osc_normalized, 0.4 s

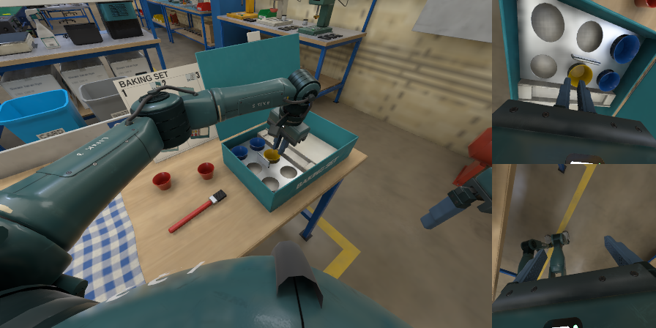R 321 -329 204, 1 0 -100, 0 -100 0, 110. L 559 2 124, 12 13 -98, 63 76 18, 14. Base. Head 12 46. Camera 108 16 504, 68 14 -72, 20 -98 0

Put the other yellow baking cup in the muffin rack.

[0.000, 0.000, 0.000, 0.000, 0.000, 0.000, -1.00, -0.074, 0.123, 0.104, 0.009, 0.012, 0.061, 0.72, 0.000, 0.000, 0.000, 0.000, 0.000]
